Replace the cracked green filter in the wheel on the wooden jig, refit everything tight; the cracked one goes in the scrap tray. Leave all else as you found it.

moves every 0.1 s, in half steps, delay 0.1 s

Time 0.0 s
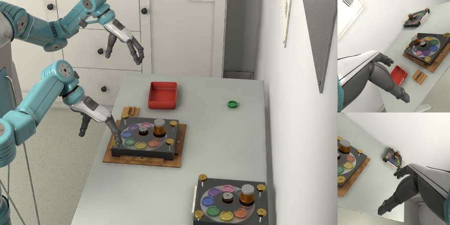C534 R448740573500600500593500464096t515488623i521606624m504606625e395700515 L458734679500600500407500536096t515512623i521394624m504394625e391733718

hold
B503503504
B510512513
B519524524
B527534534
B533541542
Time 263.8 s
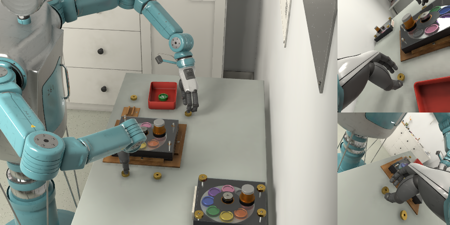C534 R464774583500600501482499598035t515522624i524571625m506572625e423706510 L514774664500600500465500594034t515477624i524429625m506429625e461697733

hold
hold
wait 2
R498508502 L502508498
R496518502 L503516496
R498526502 L503524496
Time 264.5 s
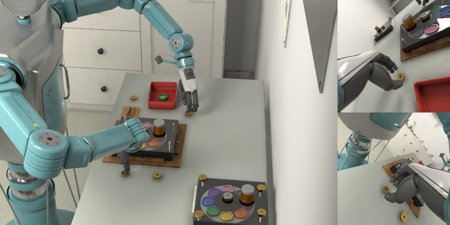C534 R464774583500600500478500598035t515522624i524571625m506572625e425706512 L514774665500600500464500593034t515477624i524429625m506429625e461697732

R500528500 L502528498
R500524500 L500524500
R500516500t500503500i500498500m500498500 L500516500t500497500i500502500m500502500
R500508500500498500500t500508500i500493500m500492500 Lt500495500i500507500m500505500
Rt500505500i500491500m500491500 Lt500495500i500509500
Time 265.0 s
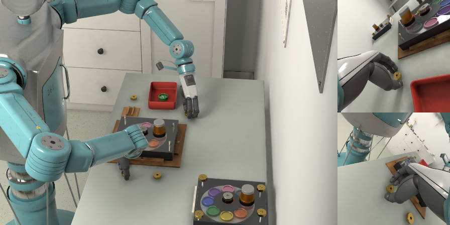C534 R463781583499600500478499598034t515523624i524571625m506571625e426709513 L515781664500600500464500593033t515477624i524429625m506429625e462701731

Rt500504500i500496500m500496500 Lt500495500i500504500m500505500
Rt500504500i500496500m500497500 Lt500495500i500503500m500505500
Lt500499500i501500500m500501500
Ri500499500 L500500500500498500500t500496498i500502499m500500499
R500500500500498500500t500506498i500498499m500497499
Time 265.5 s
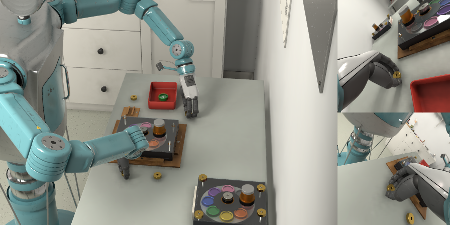C534 R463781583499600500477500597019t515529625i524562625m506563625e426709513 L515781664500600500464500593020t515471625i524436625m506436625e462701731

Rt501511497i499496499m500495498 Lt501495499i499504500m500502500
Rt501510497i499496499 Li499504500
Rt500506498
Lt501495499i499505499m500501499
R500496500 L500498502t501493499m500502499
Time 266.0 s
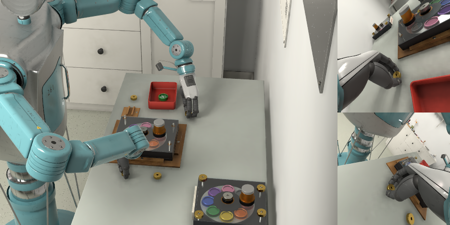C534 R463781583499600500477500597017t516531624i523562625m507563625e426709513 L515781664500600500464500593018t515470624i524437626m506437625e462701731

R500488500 L500490502t501493498i499505498
R500482502500492500500 L497472494t501492498i499506498m500503499
R500482502500478500500 L492452483e502464498
R499480504500460500500 L483438462e505448489
R499476506500442500500 L471428433500502500500e509436475
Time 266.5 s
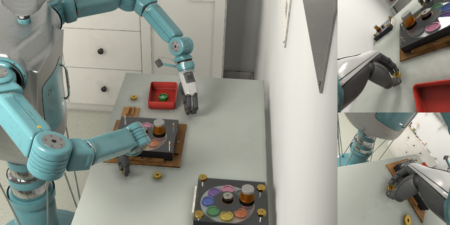C534 R463779583499600500473500596017t515530624i523561625m507562625e427708513 L514777663500600500464500593017t515469624i524437625m506438624e462697731

R496472513500430500500e549488540 L458436409e514434454
R494468517500426500500e552484548 L450456393e520438435
R493466523500426500500e553484552 L453484401e520466435
R492466529500428500500e551486556 L464510422e519494445
R490468535498428500500e550486560 L478518450e512510464
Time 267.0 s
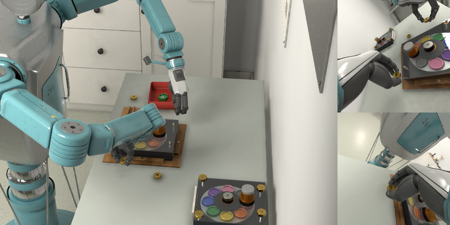C534 R462771587499600501421499561017t515530624i523561625m507562625e439705524 L504763640500600501465499594017t515469624i524437625m506438624e466682719

R487472540498428500500e547486567 L489510477
R485476542500426500500e543486569
R485482544500426500500e540488574
R485488544500428500500t500508498i500497499m500495498e536492574
R487492542500428500500t500509498i500496499e532494577
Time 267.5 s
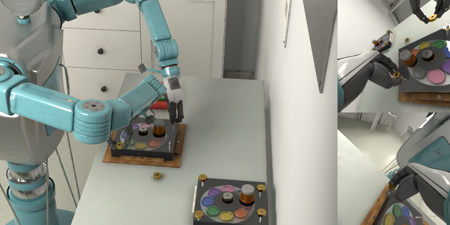C534 R459764597500600500400500499017t515530624i523561625m507562625e451702542 L501765634500600501464499593017t515469624i524437625m506438624e468683714

R487500538500428500500t500511498m499494498e525484573
R490504532500428500500e521474570
R491508523500436500500i499496499e513480557
R494510517500448500500
R497508510500468500500t500507498i499497499 L500500500
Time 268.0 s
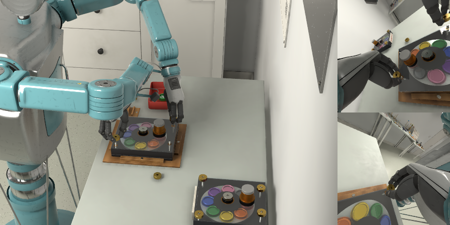C534 R455764606500600500420499440016t515531624i524561625m506563625e457698560 L501765634500600501464499593017t515469624i524437625m506438624e468684714

R499506504500486500500t500505499i500498500m500496499
Rt500504499
hold
Rt500504499i500499499m500497499
Rt500503499
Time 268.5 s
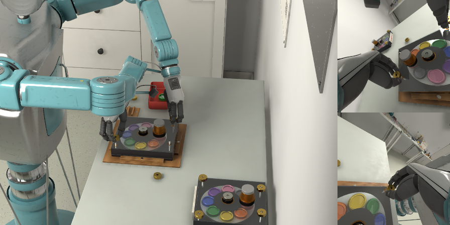C534 R455765608500600500430499428017t515530625i524561626m506562625e457698563 L501765634500600501464500593017t515469624i524437625m506438624e468683714

hold
Rt500504499
Rt500507498m500496498
Rt500508498i499498500
Rm500495498
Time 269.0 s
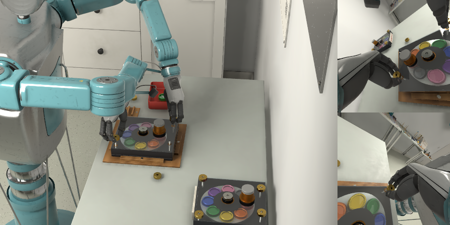C534 R455765608500600500430500428017t515529624i524561625m506562625e457698563 L501765634500600500464500593017t515469624i524437625m506438624e468683714

Ri499497499
R500502498 L500502500
R499504496 L500504498
R499506496 L500506498
R500506498 L500506500
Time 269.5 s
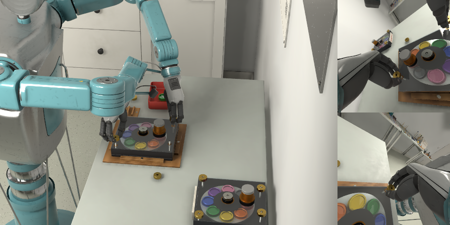C534 R455765607500600500430500429017t515530624i523561625m506562625e457699563 L501765634500600500464500593017t515469624i524437625m506438624e468684714

R500506500 L500508500
R500506500 L500508500
R500508500 L500508500
R500510500 L500508500
R500510500 L500508500
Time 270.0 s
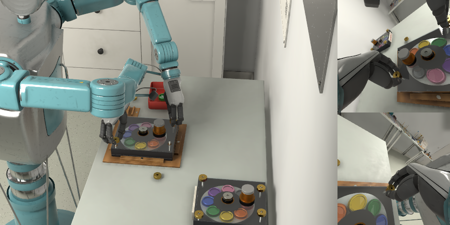C534 R455767607500600500430500429017t515530624i523561625m506562625e457700562 L501767633500600500464500593017t515469624i524437625m506438624e468685714

R500508500 L500508502
R500506500 L502508502
R500504500
L500502500
R500500500
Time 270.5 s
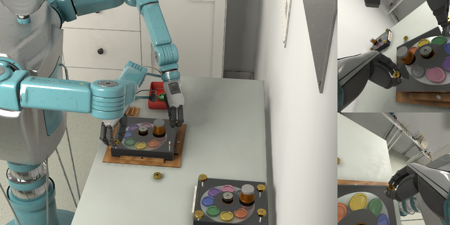C534 R455769607500600500430500429017t515530624i523561625m506562625e457701563 L501769633500600500465500593017t515469624i524437625m506438624e468686713

hold
Lt501493498i499507498
hold
Rt501509498 L500502500500514500500t501491498i499508498m500503499
Rm500494498 L500502500500536500500e501560522
L500500502500554500500t501490498m500503499
L500500502500566500500t501489497i498508498
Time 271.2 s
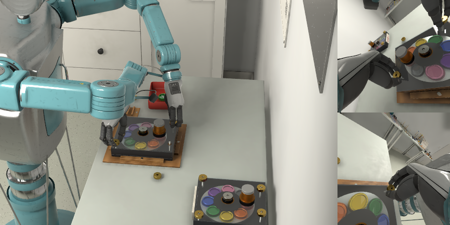C534 R455769607500600500430500429017t515530624i523561625m506562625e457701563 L501769633500600501475500597016t515469624i524438625m506438624e469691715

L500500500500566500500t501492498i499506498
R500500500500502500500 L500500500500542500500t500498499i500502499m500501499
R500500500500512500500 L500500500500506500500t500501500i500500499m500499500
R500500500500542498500t500507498i500498500m500495498e495500478 L500498500500460500500t500502500i500499500m500499500
R500500500500566498500 L500498500500432500500t500502500i500498500m500498500e494430519
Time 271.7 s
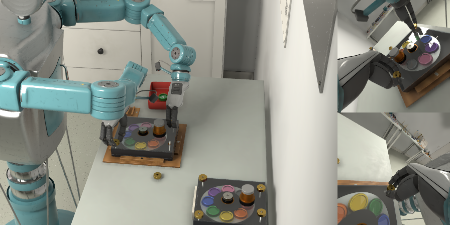C534 R455769607500600500428499431016t515530624i523561625m506562625e457701562 L501769633500600500514500599018t516470624i524437625m506437624e469703714

R500500500500566500500 L500496500500434498500t500503500i500498500m500498500
R500500500500552502500 L500498500500446500500t500503500i500497500m500497500
R500500500500544500500 L500500500500454500500t500503500i500497500m500498500
R500500500500544500500t501506499i500499500e492500469 L498500500500454500500m500498500e497450476
R500500500502544500500 L498500498498454502500i499499500e499492496
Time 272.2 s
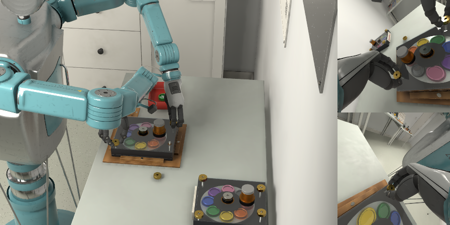C534 R455769607500600499403499475017t515530624i524561625m506562625e455703554 L501769634501600501463499593025t515474624i525433625m506434625e468685713

R500500500502546500500m500495498 L500500498498452502500m500499501e501536522
R500500500500550500500m500496498 L502500500500448500500m500499501
R500500500500566500500t501505498 L502500500500432498500
R500500498500582500500t501504499e469500433 L502498498500416498500
R500500498500600500500i500500499 L502498498500400498500e514522450
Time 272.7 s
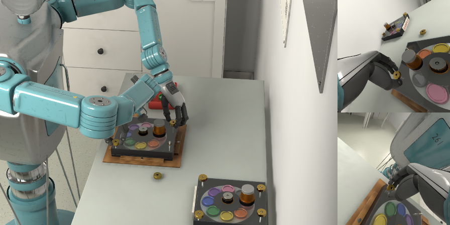C534 R455769607500600499402500521017t515530624i524561625m507563625e452704544 L501769634499600501425499566028t515474624i524432625m506432625e469689714

R500500500500610500500t501506499i499499499m499495498 L502498500500388500500
R502500498502614500500t501509498i499497499m499494498e443486416 L500500500500384500500e513520412
R502500498502612500500t501512497i499495499m499492497 L500500500500386500500
R502500498500600500500t501513496i499494498 L500500500500396498500
R502500500500590498500t501511497 L498502500502408500500e498518422
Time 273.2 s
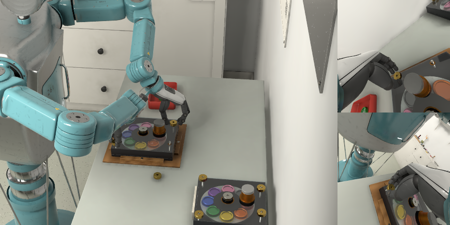C534 R455769607500600500462500592016t515531624i524562625m506563625e439701524 L501768633500600500403499476028t515474624i524432625m506432625e472696696

R500500500500580498500t501509497 L498502500502418502500e495508428
R498498500502572500500i499495499m500492497e473516475 L500500498502424500500
R500500500500570500500e468560472 L500500498500428500500
R502500498500574500500t500511497 L500500498500428500500t500499500i500502500m500502500
R502500498500574498500 L500500500500428500500t500497500e486536455
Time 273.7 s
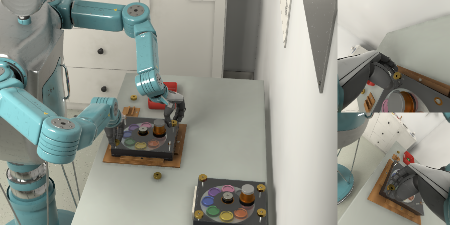C534 R454769607499600500532500595016t515531624i524561625m506562625e432702517 L501769633500600500445500416028t515474624i524432625m506432625e471700679

R502500500498570498500t500509498i499496499m500493497 L500504500500430500500t500499500i500501500
R502500500498548498500t500503499i500498499m500497499 L500504500500454500500t500496500i500505500m500505500
R502500498500518498500t500499500i500501500m500501500 L500502500500484500500t500496500
R500498498500482498500 L500500502500522500500t500499500i500501500m500501500
R500498498498450500500t500499500i500502500m500502500 L500500500500550500500t500495499i500501499m500502499
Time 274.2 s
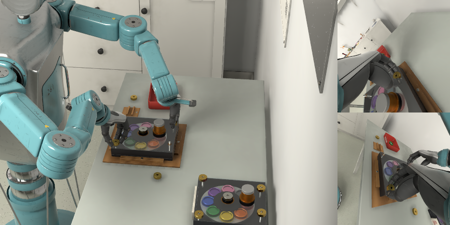C534 R455769607500600501572500570018t515530624i524562625m506563625e431711517 L501769633499600499489499401020t515471624i524437626m506437626e468707671

R500498498498432500500t500498500i500502500m500502500 L500500500500566500500t500489497i499504499m500504498
R500498500500428500500t500496500i500503500m500503500 L500500500500572500500t501485495i499506498m500507497
R500500500500426500500t500497500 L500500502500576500500
R502500500500424500500t500499500 L500500502500576500500t500486496i499507498m500508497e511474555
R502500500500422500500i500502500m500501500 L502498502500578500500
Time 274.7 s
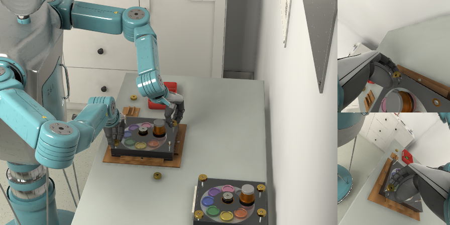C534 R455769607500600500524500597025t515526624i524566626m506567626e432701517 L501769633499600500438499422016t517469624i523438625m506437625e471703682

R500500502500418502500t500499500 L502498502500582500500t499486496
R498498502500406502500 L500498502500592500500e501472574
R498498502500394502500 L500500502500604500500
R498500502502386500500e556516576 L502500502500612500500e492474594
R500500502500382500500 L500500502498616500500
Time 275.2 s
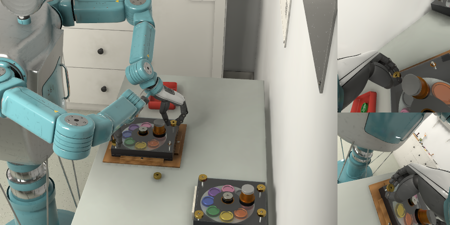C534 R455769607500600499447500585028t515525624i524568626m506568626e441703527 L501769633500600501401500490016t517469624i523439625m507438625e472696699

R500500500500388500500 L500500502498612500500e483478575
R500500500500400500500 L500500502500602502500t498487496i500505498m499506497
R500500500500416498500e531494567 L500500502500584502500
R500500500498432498500 L500500502498568500500
R500500500498442500500 L502500502498558500500
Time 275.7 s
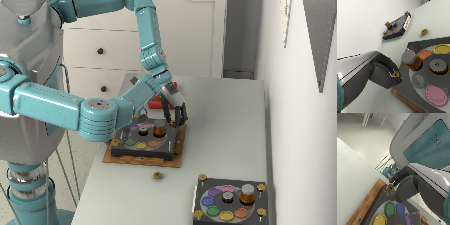C534 R455769607500600501400500508028t515525624i524568626m506568626e453705547 L501769633500600501432499573016t516468624i524438625m506437625e469690715

R500500500500446500500 L502500500500554500500
R500500500500448500500e510492535 L504500499500552500500e501536510
R500500500500450498500i500499500m500499500 L502500500500552500500t498492498i499505499m500506498e501574520
R500502500500440498500t500502500i500498500 L502500500500560500500t499491497i499504499e498594514
R500504500500426500500t500507499i499496499m500496499 L502500500500576500500t498492498
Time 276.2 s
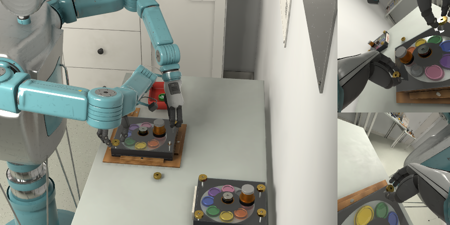C534 R455769607500600500407500464028t515525624i524568626m506568626e456703557 L501769633500600501471499596016t516468624i524438624m506437625e468694717

R500502500498436500500t500504500i500495500m500495500 L502500502498566500500t499495499i500502500m500503500
R500502500498468500500t500503500i500496500 L502500500498534500500t500499500i501500500m499500500
R500500500500512500500t500501500i500500499m500500499 L500500500500490498500t500501500i500499500m500499500
R500500500500554500500t500506498i500499499m500499498e495504474 L502498500502446498500t500501500i500498500m500498500
R500500500500576500500t500505499m500499499 L502498500500426500500t500502500i500497500m500498500e497438523
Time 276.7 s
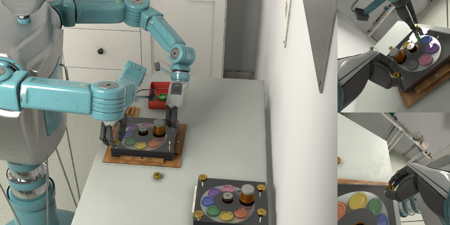C534 R455769607500600499429500430019t516529624i524563625m506563625e457702562 L501769633500600500511500599018t516470624i525438625m506436625e469706715

R500500500500574500500t500505499m500497500 L500498500500428500500t500502500i500497500m500497500
R500500498500566500500t502507498i499497499m500496499 L498500500500434500500e499462504
R500500498500564500500t502509498m500496499 L498500498498436500500t500502500
R500500500500566500500i499496499m500496498e484502452 L500500500498434500500i500499500
R500500500500570500500t503511497m500495498 L500498500500428500500t499502500
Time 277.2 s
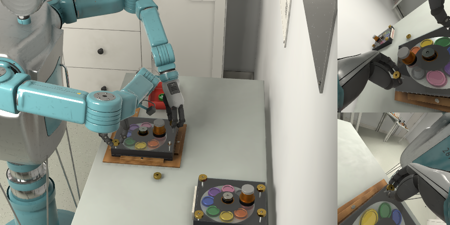C534 R455769607500600499401500485017t514531624i523562624m506563625e455704552 L501769634500600501452499588024t516473624i524434625m506433625e468694718

R500500498502578500500i499495499 L500498498500418500500i499499500m501499500
R500500498502592500500t502512497i499494499m500494498e464500424 L502498498500406498500i499499500
R500500498500606500500i499493498 L504500498500394498500
R500500500500614500500t502513496e447490414 L502500498498386498500
R500500500500614500500m500493498 L500500500500384500500e512524406
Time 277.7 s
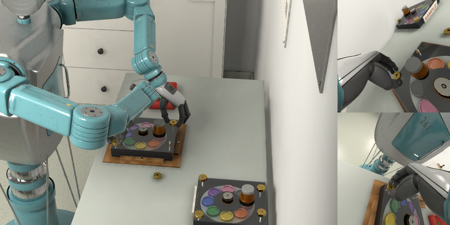C534 R455769607500600499419500559016t515532624i524562625m506563625e447705535 L501769633500600501404499529027t515474624i524432625m507432625e470700711

R500500500500608500500 L500500500500390500500
R500502498500598498500 L498500500500402500500
R500502500502588500500 L498502500502412500500e496520424
R500500500502580500500e468508470 L500502500502418502500e495510430
R500500500500576500500e468542474 L500500500500422500500e494492434
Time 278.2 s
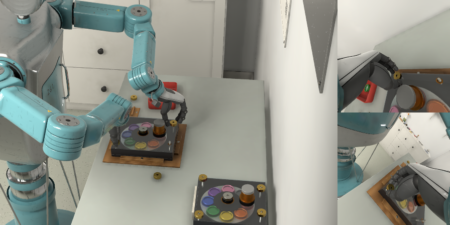C534 R455769607500600500499500600015t515532624i524562625m506562625e435699519 L501769633500600500420500440027t515474624i523432625m507432625e472706689

R500502500500576500500 L500500500500426500500e492484438
R500502500500574500500 L500498500500428500500t500499500m500501500
R500502500500574500500 L500502500500428500500t500495499i500502500m500503499
R502500500500562500500t501508498i499496499m500496499 L500504500500440500500t500496500i500503500m500504500
R502500500500534500500t500501500i500499500m500499500 L500502500500468500500t500499500i500504500m500505500
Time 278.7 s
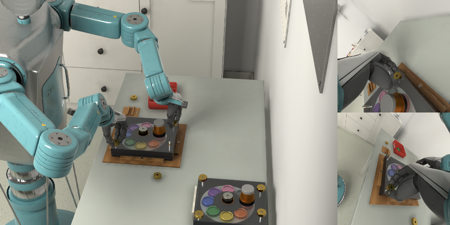C534 R455769607500600500555500583015t515532624i524562625m506562625e430710516 L501769633500600499469499405027t515474624i523432625m507432625e469707674

Rt500499500i500501500m500501500 Lt500502500i500504500
Rt500499500i500501500m500502500 Lt500497500i500501500m500500499
Rt500499500i500502500m500502500 Lt501490498i500503499m499503498
Rt500498500i500503500m500503500 Lt502484496i499505498m499506497
Rt500497500i500503500 Lt501487496m500505498
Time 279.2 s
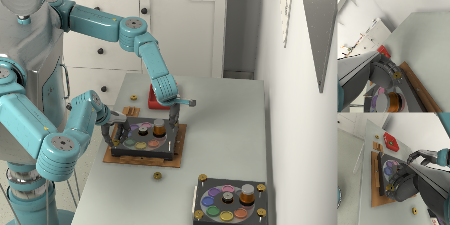C534 R455769607500600500572500570020t515529624i524564625m506564625e430713517 L501769633500600499490499401019t515471624i524437625m506437624e468708672

Rt500498500 Lt501487496m500505498
R500500500500498500500m500502500 L500500502502502500500t501486496
R500500500500478500500t500499500 L500500502502524500500
R498498500500450500500i500501500 L502500500500550500500
R500498500500434500500 L502500502500566500500i500505499e513466543
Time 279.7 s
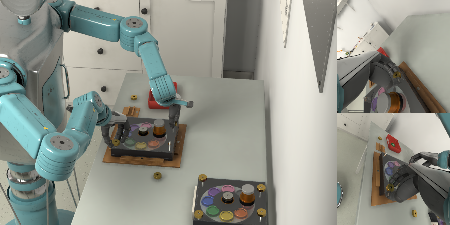C534 R455769607500600500564500577026t515527624i524567625m506568625e430712517 L501769633500600500478500402017t516469624i523438624m506438624e469708672

R500498500500428500500t500499500 L500500502500572500500
R502500500500424500500 L500500502500576500500
R502500502502422500500 L502500502500578500500e511472555
R502500502500418500500 L502500502500582500500
R500498500500412500500 L502500502500588500500
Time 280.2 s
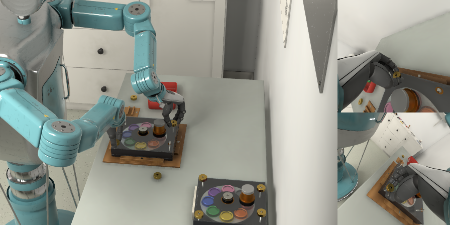C534 R455769607500600500510500600027t515526624i524568625m506568625e433702517 L501769633500600500427500431016t516469624i524438625m506438624e472701684

R498498502500402502500 L502500502500598502500
R498500502500392502500 L502500500500608502500
R498500502500384500500e558512579 L502500500500614500500e490480596
R500500502500382500500 L500500500498618500500
R500500500500390500500e551498586 L500500500498610500500e483478571
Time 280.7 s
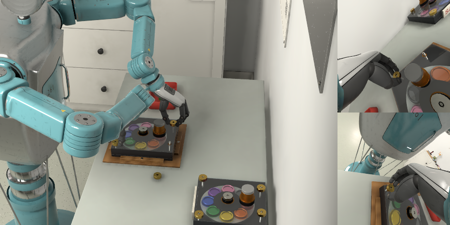C534 R455769607500600500421500562027t515526624i524568625m506568625e444706531 L501769633500600501403499524016t516469624i524438625m506438624e471695705

R500502500500402500500 L500502500498598500500t500487496m500506498
R500500498498418500500 L500500500500582500500
R500500500498434500500 L500500500500568502500
R500500500500442498500e516490544 L500502500500560502500
R500500500500444498500 L500500500500556500500e500508502
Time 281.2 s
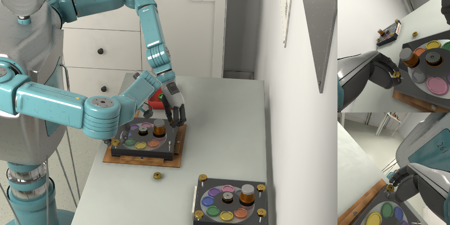C534 R455769607499600500401499489027t515526624i524568625m506568625e454706550 L501769633499600501447499585016t515469624i524438625m506437624e468689715

R500500500500446498500 L500500498500554498500e500550516
R500502500500446500500t500502500i500498500m500498500 L500502498500556500500e498580518
R500502498500434500500i499500500 L500502500500568500500e500590502
R500502498498424500500t500501500i500499500 L500500500500578500500t500490497i499504498m500505498
R500502500498446500500t500504500i500496500m500495500 L498500498498556500500t500496499i500501499m500502499
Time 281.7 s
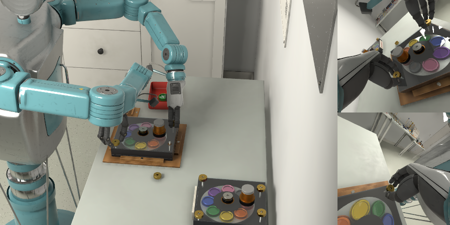C534 R455769607500600500421500439025t515527624i524567625m506566625e456704559 L501769633500600501499499600016t515469624i524438625m506437624e468701717

R500500500500484500500 L498500498498518500500t500501500i500499500m500499500
R500500500500532500500i500496500 L500500500502470500500t500501500
R500500500500568500500t500503499i499500500m500499499e494506469 L500498500502434500500t500501500i500498501m500498500e495452527
R500500500500578500500t501508498i499499499m500497498 L500498500500424500500t500502500i500497500m500498500
R500500498500572500500t502513496i499496498m500495497 L500498500498430500500t500502500i500497500m500498500
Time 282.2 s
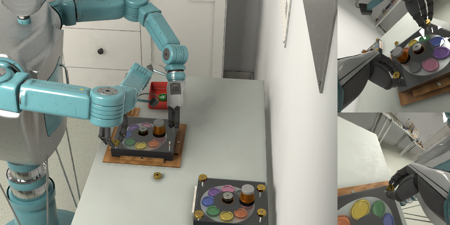C534 R455769607500600500413500451019t514529624i524564625m506563625e456704559 L501769633500600501485499599021t515471624i524436625m506435624e468702717

R500500498500568500500t503514496i499495498m500494497 L498500500500432500500e498474502
R500500498500568500500t503514496i500494499m500494498 L498500498500432500500t500501500i500498500m500498500
R500500498500570500500e481502448 L500500500500428500500t500501500
R500500498500578500500 L502498498498422500500t500502500
R500500498500588500500t504513496 L502498498498412498500m500499501
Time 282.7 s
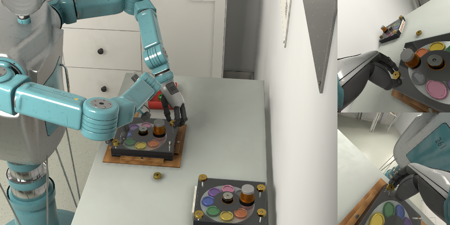C534 R455769607500600500400500504016t514531624i524562625m506562625e453706548 L501769634500600501436499576025t515473624i524433625m506433624e468696718

R500500498500602500500e457498417 L502498498500398498500i500499501e515524446
R500500498500612500500 L502500498500388500500
R500500498502616500500 L502500498500384500500e514522407
R500500498502614500500 L500500500500386500500
R500500498500604500500e448476438 L498500500502394500500
